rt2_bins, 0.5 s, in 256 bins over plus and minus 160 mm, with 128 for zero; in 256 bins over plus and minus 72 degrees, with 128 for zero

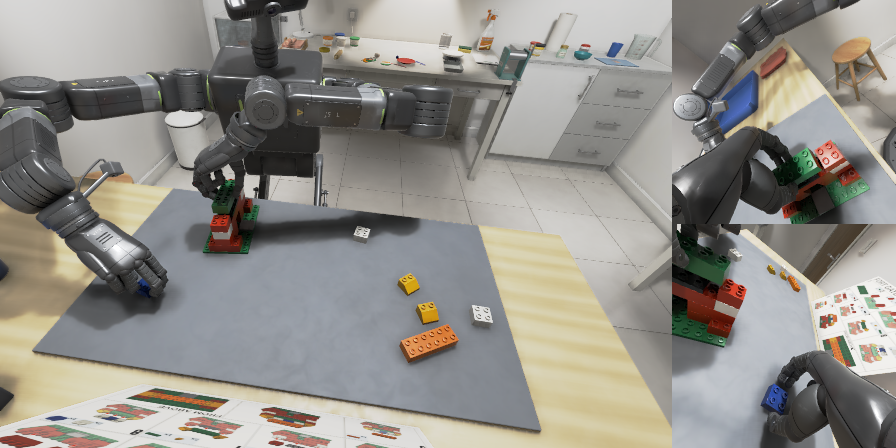R 611 -160 37, 0 0 -100, 39 92 0, 43, tips 15 18 124, 24 76 125, 6 76 125, -10 40 66, -21 39 59. L 434 -44 115, 5 0 -100, -6 100 0, 27, tips 15 -26 124, 24 -67 125, 7 -68 125, -10 -43 56, -22 -42 51. Base. Camera 965 172 525, -74 3 -68, -1 100 5

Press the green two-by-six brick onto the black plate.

0 128 128 124 128 128 128 218 128 139 126 127 119 127 128 122 127 128 128 127 128 128 128 125 128 127 128 131 128 223 129 128 128 128 128 128 128 128 128 128 128 128 128 128 128 128 128 128
